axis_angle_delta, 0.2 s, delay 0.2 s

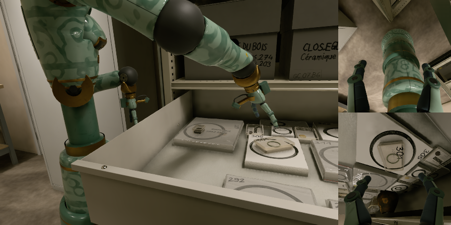R 484 -251 116, 42 -9 -90, 21 98 1, 75, tips 0 -43 96, 0 42 97. L 170 49 70, 0 0 -100, 0 -100 0, 83, tips 0 50 96, 0 -49 97. Camera 41 -682 323, 33 90 -29, 93 -36 -7

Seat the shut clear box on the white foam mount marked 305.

done
